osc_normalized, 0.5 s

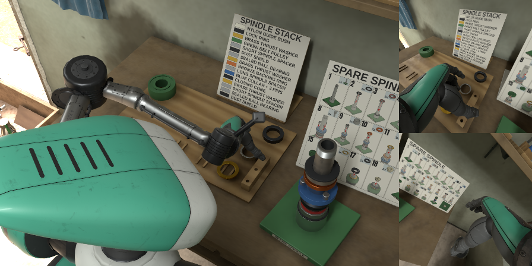R 466 -406 405, 2 0 -100, 100 3 2, 96, tips 15 -12 123, 21 106 124, 4 106 125, -13 107 122, -28 104 102. L 528 70 137, 48 -33 -81, -58 -81 -1, 56, tips 15 2 125, 15 -95 125, 6 -44 74, -10 -41 66, -22 -39 60. Base. Camera -149 -341 1050, 51 44 -74, 61 -79 -5

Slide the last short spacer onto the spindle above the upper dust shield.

[0.000, 0.000, 0.000, 0.000, 0.000, 0.000, -1.00, 0.000, 0.000, 0.000, 0.000, 0.000, 0.000, 0.000, 0.000, 0.000, 0.000, 0.000, 0.000, 0.000, 0.000, 0.000, 0.122, 0.333, -0.342, -0.002, 0.003, 0.025, -0.18, 0.000, 0.000, 0.000, 0.000, 0.000, 0.000, 0.000, 0.000, 0.000, 0.000, 0.000, 0.000, 0.000, 0.000, 0.000, 0.000, 0.000, 0.000]
